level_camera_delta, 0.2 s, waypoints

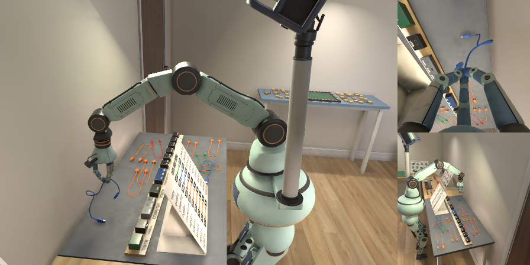R -341 664 998, 1 100 0, -64 0 77, 0, tips 0 -5 149, 6 4 147, -5 4 149. Base. Camera 843, 2 41 91, 100 -4 0

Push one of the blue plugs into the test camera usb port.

R500500500500500500506t500515492i486492491m517489489 B500500500
